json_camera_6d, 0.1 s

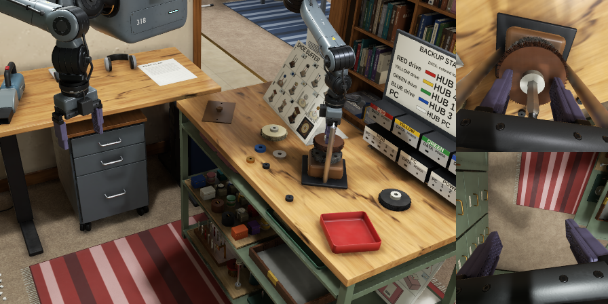R -370 -41 1348, -3 84 54, 66 -39 64, 94. L 351 -55 1850, -3 84 54, -13 53 -84, 56. Base. Camera 1099, 3 -84 -54
{"right": {"position": [-0.370, -0.041, 1.348], "rotation": [-0.750, -0.378, 0.542, 0.660, -0.387, 0.644], "gripper": 0.094}, "left": {"position": [0.351, -0.055, 1.850], "rotation": [0.990, 0.100, -0.096, -0.135, 0.530, -0.837], "gripper": 0.056}, "base": [0.000, 0.000, 0.000]}

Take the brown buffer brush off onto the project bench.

{"right": {"position": [-0.370, -0.041, 1.348], "rotation": [-0.750, -0.378, 0.542, 0.660, -0.387, 0.644], "gripper": 0.094}, "left": {"position": [0.351, -0.054, 1.851], "rotation": [0.990, 0.100, -0.096, -0.134, 0.530, -0.837], "gripper": 0.016}, "base": [0.000, 0.000, 0.000]}
